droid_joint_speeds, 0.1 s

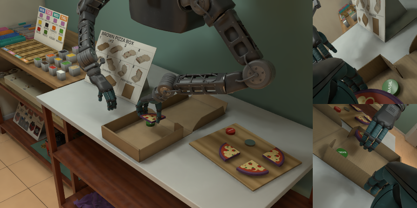R joints -14 59 -41 124 60 -43 -53, 210 -161 948, 0 0 -100, 2 100 0, 88, tips 15 -5 125, 21 98 125, 4 98 125, -12 99 121. L joints -5 53 -63 127 35 -42 -32, 151 70 946, 3 -2 -100, 2 100 -2, 65, tips 15 -7 124, 21 -84 125, 4 -90 125, -12 -92 121. Torso joints 592. Base. Camera 1133 1084 1793, -62 -62 -49, -71 71 0

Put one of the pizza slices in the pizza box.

[0.00, -0.02, -0.01, 0.00, -0.02, 0.00, 0.01, 0.08, 0.000, 0.000, 0.000, 0.000, 0.000, 0.000, 0.000, 0.000, 0.000, 0.000, 0.000, 0.000, 0.40, -0.68, -0.06, -0.36, 0.08, -0.58, 0.06, 0.48, 0.000, 0.000, 0.000, 0.000, 0.000, 0.000, 0.000, 0.000, 0.000, 0.000, 0.000, 0.000, 0.000, 0.000, 0.000, 0.00]
